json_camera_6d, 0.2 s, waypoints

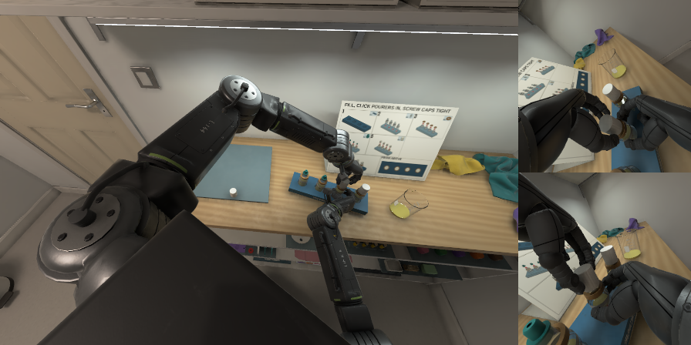R 311 70 662, 14 -42 90, 99 12 -10, 29, tips 12 18 104, 19 59 105, 5 59 105, -8 36 47, -18 35 43. L 310 33 625, -2 61 79, -99 10 -10, 32, tips 13 -17 104, 20 -62 105, 5 -61 106, -8 -34 51, -18 -33 47. Base. Head 36 52. Camera 1474, 0 -61 -79
{"right": {"position": [0.311, 0.070, 0.662], "rotation": [0.070, -0.899, -0.433, 0.988, 0.123, -0.096], "gripper": 0.029, "thumb": [0.012, 0.018, 0.104], "index": [0.019, 0.059, 0.105], "middle": [0.005, 0.059, 0.105], "ring": [-0.008, 0.036, 0.047], "little": [-0.018, 0.035, 0.043]}, "left": {"position": [0.310, 0.033, 0.625], "rotation": [0.136, 0.786, -0.603, -0.990, 0.097, -0.098], "gripper": 0.032, "thumb": [0.013, -0.017, 0.104], "index": [0.020, -0.062, 0.105], "middle": [0.005, -0.061, 0.106], "ring": [-0.008, -0.034, 0.051], "little": [-0.018, -0.033, 0.047]}, "base": [0.000, 0.000, 0.000], "head": [0.626, 0.910]}

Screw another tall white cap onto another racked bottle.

{"right": {"position": [0.310, 0.070, 0.662], "rotation": [0.069, -0.899, -0.432, 0.988, 0.122, -0.097], "gripper": 0.015, "thumb": [0.014, 0.047, 0.094], "index": [0.018, 0.044, 0.101], "middle": [0.004, 0.045, 0.100], "ring": [-0.008, 0.034, 0.047], "little": [-0.018, 0.034, 0.044]}, "left": {"position": [0.311, 0.032, 0.625], "rotation": [0.620, 0.620, -0.481, -0.784, 0.484, -0.388], "gripper": 0.033, "thumb": [0.012, -0.017, 0.104], "index": [0.020, -0.061, 0.105], "middle": [0.005, -0.061, 0.106], "ring": [-0.008, -0.034, 0.053], "little": [-0.017, -0.033, 0.049]}, "base": [0.000, -0.001, -0.001], "head": [0.626, 0.910]}
